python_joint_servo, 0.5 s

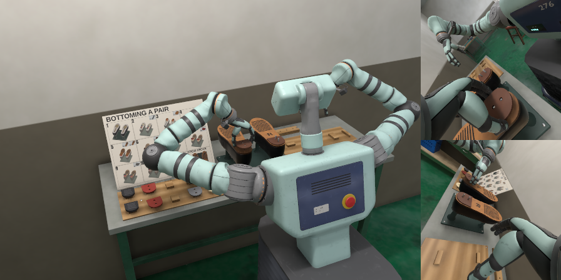R joints 71 89 -11 122 -96 98 154, 437 -224 227, 0 0 -100, 57 82 0, 81, tips 12 -10 103, 18 88 104, 3 89 105. L joints 88 70 -36 125 -92 91 142, 405 103 178, 0 0 -100, 0 100 0, 56, tips 13 -6 104, 18 -74 105, 3 -75 105. Torso joints 119. Base. Camera -710 601 913, 82 -27 -51, -33 -94 -4
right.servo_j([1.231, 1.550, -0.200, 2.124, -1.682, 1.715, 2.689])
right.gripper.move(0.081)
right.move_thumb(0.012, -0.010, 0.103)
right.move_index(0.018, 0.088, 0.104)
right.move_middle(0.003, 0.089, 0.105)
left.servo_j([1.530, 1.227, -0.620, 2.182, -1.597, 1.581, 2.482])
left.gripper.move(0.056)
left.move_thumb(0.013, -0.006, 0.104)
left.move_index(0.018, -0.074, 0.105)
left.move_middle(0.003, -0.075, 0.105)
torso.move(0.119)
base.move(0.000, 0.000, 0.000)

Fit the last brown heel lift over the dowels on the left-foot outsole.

left.servo_j([1.506, 1.231, -0.624, 2.193, -1.605, 1.563, 2.480])
left.gripper.move(0.042)
left.move_thumb(0.013, -0.020, 0.103)
left.move_index(0.018, -0.065, 0.105)
left.move_middle(0.003, -0.068, 0.105)
